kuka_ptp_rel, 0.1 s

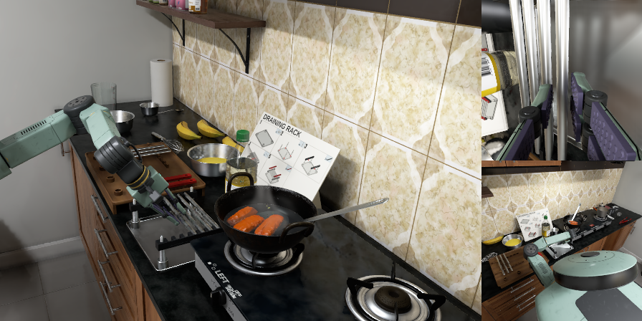R joints -14 110 84 107 107 94 -6, 719 -310 83, 61 3 -79, -79 -3 -61, 19. Torso joints 573. Base. Camera 364 -1334 699, 43 81 -39, 89 -46 4

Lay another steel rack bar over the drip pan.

PTP_REL {A1 -2.27, A2 0.49, A3 -2.41, A4 0.35, A5 -2.34, A6 -0.39, A7 4.44}
GRIP(24.0)
